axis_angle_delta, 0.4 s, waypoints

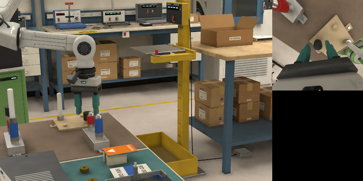R 800 -10 915, 0 0 -100, -76 -65 0, 52. Base. Camera 2048 -702 1345, -79 57 -25, 59 81 -2

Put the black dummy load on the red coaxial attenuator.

position: 0.0 0.0 -1.6; rotation: -0.31 -0.90 -0.32 0.1; gripper: 1.2
base: 0.0 0.0 0.0
